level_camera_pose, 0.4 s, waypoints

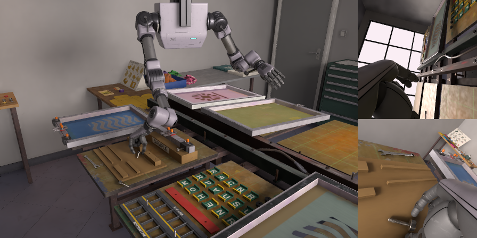R -199 645 1212, 0 100 0, -95 0 31, 16, tips 15 25 125, 22 68 125, 5 43 74, -11 40 66, -27 37 60. L 515 386 1465, 62 74 -28, 13 26 96, 96, tips 15 12 123, 26 -105 124, 5 -106 125, -16 -106 122, -40 -102 103. Base. Camera 668, 0 36 93, 100 0 0
R450661553500600500405500531016t500500500i500500500m500500500r500500500l500500500 L629596616562574472513526596096t500500500i500500500m500500500r500500500l500500500 B500500500

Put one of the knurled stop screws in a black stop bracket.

R450661553500600500405500531005t500509499i500493500l500500501
